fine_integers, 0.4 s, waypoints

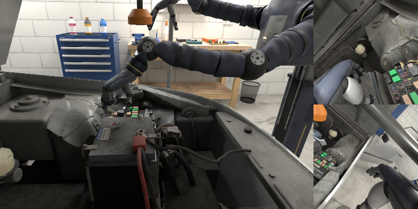R 600 -49 1134, 0 0 -100, 100 0 0, 96, tips 15 -12 123, 21 106 124, 4 106 125, -13 107 122, -28 104 102. L 774 291 894, 1 9 -100, -98 -19 -3, 33, tips 16 -14 125, 15 -81 126, 7 -44 75, -10 -40 66, -21 -39 60. Camera 674 879 1173, -5 -91 -41, -100 5 1
60014,-4945,113394,-22213,-22199,10,9600,1492,-1202,12307,2112,10563,12425,394,10632,12533,-1256,10667,12163,-2816,10434,10224,77434,29089,89364,-23589,19527,808,3341,1551,-1391,12451,1533,-8093,12568,664,-4372,7465,-969,-3985,6571,-2126,-3937,5972

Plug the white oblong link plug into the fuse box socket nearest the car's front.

60028,-4903,113402,-22215,-22202,8,9600,1492,-1200,12307,2112,10562,12425,393,10631,12533,-1256,10666,12164,-2816,10434,10224,76950,35333,89710,-24770,17544,2046,2684,1548,-1748,12441,1533,-7410,12564,666,-4371,7454,-970,-3984,6576,-2108,-3939,5983
